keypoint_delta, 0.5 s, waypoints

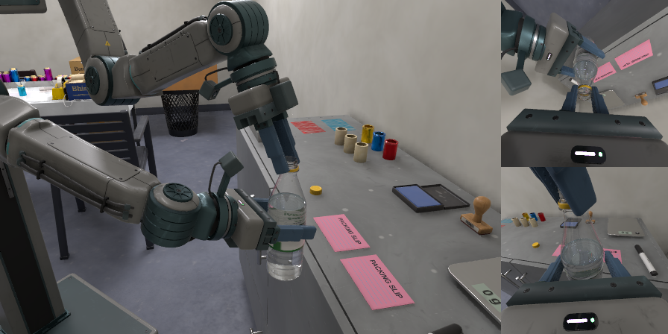R 69 327 500, 86 31 41, 44 -1 -90, 76. L 54 222 500, 35 91 -23, 53 1 85, 25. Camera 454, 0 42 91, 100 1 0

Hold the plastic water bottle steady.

R501500500505499492497499509 L499499500498499496503499504
